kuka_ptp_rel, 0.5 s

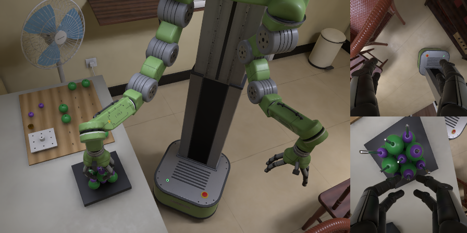R joints 7 31 18 54 133 131 14, 621 -258 955, 0 0 -100, -38 93 0, 29, tips 19 -22 147, 18 22 147, -18 18 145, -18 -18 145. L joints 40 -38 79 71 58 -146 108, 334 411 987, 0 0 -100, 0 -100 0, 126, tips 18 74 147, 18 -74 147, -18 -74 147, -18 74 147. Torso joints 810. Base. Camera 1127 162 1993, -65 -19 -74, -37 93 8

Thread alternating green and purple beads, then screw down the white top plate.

R: PTP_REL {A1 -0.03, A2 -0.71, A3 7.33, A4 -0.69, A5 -7.85, A6 11.07, A7 -7.81}
R: GRIP(28.3)
R: SET_middle({middle_x 0.0, middle_y 1.0, middle_z 1.0})
R: SET_ring({ring_x 0.0, ring_y -1.5, ring_z 0.9})
L: PTP_REL {A1 -0.05, A2 0.04, A3 0.01, A4 -0.06, A5 -0.01, A6 -0.01, A7 0.05}
